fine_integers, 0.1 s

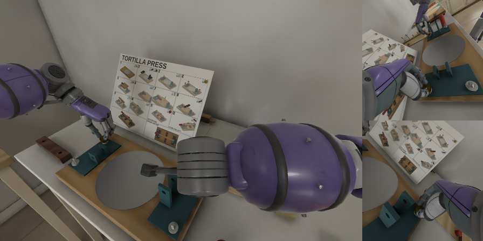R 429 51 69, 0 0 -100, 100 3 0, 12, tips 15 33 125, 24 59 125, 7 62 125, -10 40 66. L 526 396 68, 0 0 -100, -15 99 0, 11, tips 15 -33 124, 24 -61 126, 6 -59 124, -10 -40 66. Base. Camera 178 23 446, 78 20 -59, 25 -97 0
42861,5141,6907,-21843,-22538,-46,1212,1515,3340,12459,2379,5893,12544,737,6210,12533,-1005,4022,6646,52627,39564,6808,-2377,31279,5,1123,1508,-3346,12448,2380,-6062,12555,609,-5876,12437,-966,-4036,6582,0,0,0

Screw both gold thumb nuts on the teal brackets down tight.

42778,4848,7045,-17824,-25877,5,1249,1622,3313,12502,2394,5968,12522,702,6183,12625,-1005,4024,6672,52512,39533,7258,-7416,30529,89,1218,1491,-3330,12451,2387,-5927,12556,623,-6056,12526,-967,-3993,6546,9,-14,-3
